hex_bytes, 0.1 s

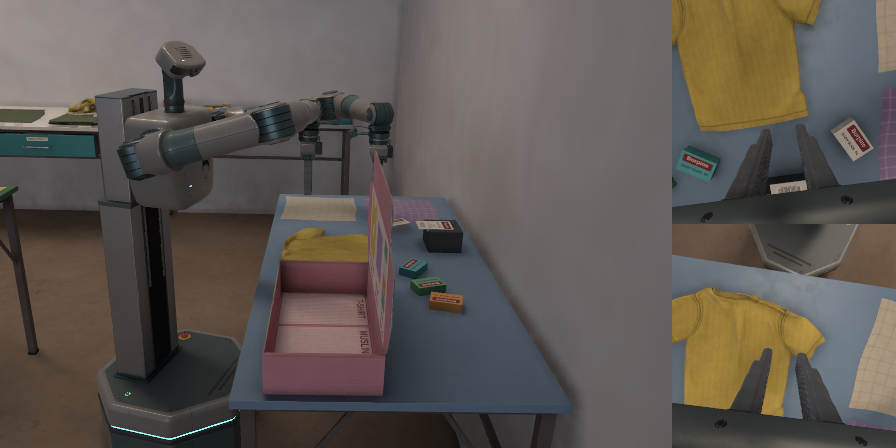R -77 573 1886, 0 100 0, -1 0 100, 32. L 147 573 1868, 0 100 -1, -1 1 100, 33. Base. Camera 752, 1 34 94, 100 -3 0

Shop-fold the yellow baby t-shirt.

80087486B800800800C087F6839860800800800C4C800800800
